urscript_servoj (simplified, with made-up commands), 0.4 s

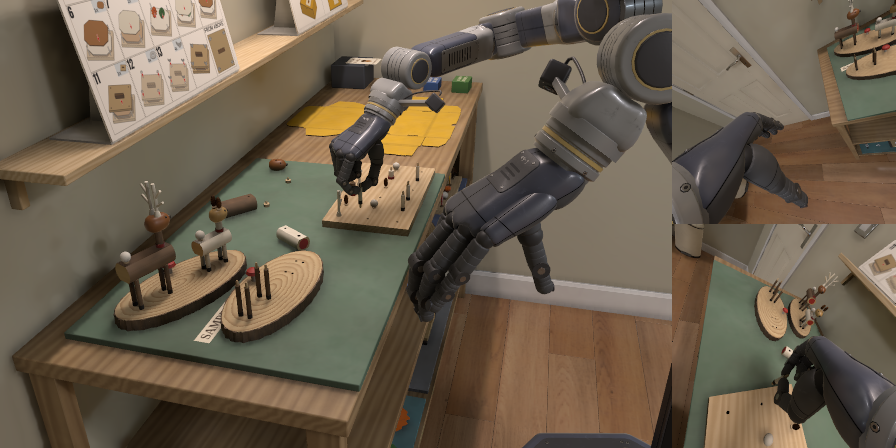R joints 61 73 -97 102 72 -45 1, 499 -158 85, 6 6 -100, 74 66 8, 0, tips 18 36 106, 19 54 108, 7 44 66, -9 40 59, -21 40 53. L joints 85 57 -47 123 60 -106 19, 374 380 234, 0 0 -100, -99 -17 0, 96, tips 15 12 123, 21 -106 124, 4 -106 125, -13 -107 122, -28 -104 102. Torso joints 560. Base. Camera 475 897 565, 5 -89 -45, -100 -4 -3
right: servoj([1.0690, 1.2731, -1.6990, 1.7754, 1.2483, -0.7808, 0.0117])
right: rq_move(255)
right: set_thumb([0.018, 0.036, 0.106])
right: set_index([0.019, 0.054, 0.108])
right: set_middle([0.007, 0.044, 0.066])
right: set_ring([-0.009, 0.040, 0.059])
right: set_little([-0.021, 0.040, 0.053])
left: servoj([1.4817, 1.0007, -0.8268, 2.1486, 1.0431, -1.8558, 0.3264])
left: rq_move(0)
left: set_thumb([0.015, 0.012, 0.123])
left: set_index([0.021, -0.106, 0.124])
left: set_middle([0.004, -0.106, 0.125])
left: set_ring([-0.013, -0.107, 0.122])
left: set_little([-0.028, -0.104, 0.102])
set_torso([0.560])
set_base([0.000, 0.000, 0.0000])

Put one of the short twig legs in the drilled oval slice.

right: servoj([0.7499, 1.2858, -1.6235, 1.5742, 1.2436, -0.7998, 0.0647])
right: rq_move(254)
right: set_thumb([0.019, 0.041, 0.104])
right: set_index([0.020, 0.050, 0.106])
right: set_middle([0.007, 0.045, 0.063])
right: set_ring([-0.010, 0.041, 0.057])
right: set_little([-0.021, 0.041, 0.051])
left: servoj([1.4849, 0.9953, -0.8298, 2.1507, 1.0402, -1.8538, 0.3235])
set_torso([0.561])
set_base([0.000, 0.000, -0.0001])
